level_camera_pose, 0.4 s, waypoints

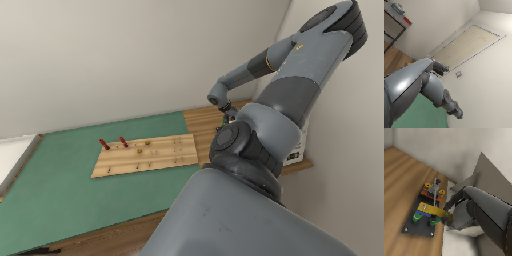R 218 509 501, 1 100 2, 100 -1 -3, 3, tips 17 32 124, 25 60 125, 6 45 63, -14 43 57. L -516 131 -71, -25 2 97, 96 -11 26, 96, tips 17 13 122, 29 -106 123, 6 -107 125, -18 -107 121. Base. Head -57 48. Camera 1478, 0 74 67, 100 0 0
R554627375501600502600499497003t500500500i500500500m500500500r500500500 L371533232475502597596489526096t500500500i500500500m500500500r500500500 B500500500 E500500

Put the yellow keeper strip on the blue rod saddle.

R554628375501600500600499498000t505519494i498482492 E501500
